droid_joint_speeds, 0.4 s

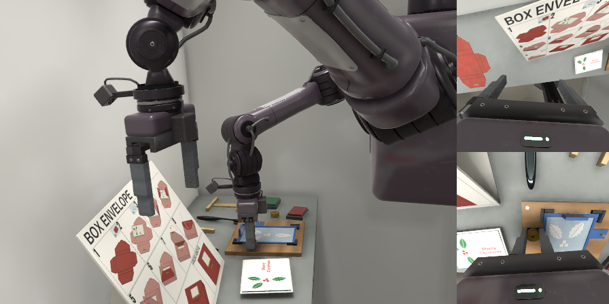R joints 78 39 -98 95 -75 -11 125, 465 -172 29, 0 -1 -100, 35 -94 0, 25. L joints 154 56 -134 124 -84 34 147, 384 268 311, -1 0 -100, 0 -100 0, 110. Torso joints 791. Base. Camera 24 788 511, 44 -87 -23, -90 -43 -8

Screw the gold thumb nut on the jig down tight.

[0.00, 0.00, 0.00, -0.01, 0.00, 0.00, -0.01, 0.65, 0.00, 0.00, 0.00, 0.00, 0.00, 0.00, 0.00, 0.00, 0.000, 0.000, 0.000, 0.000]
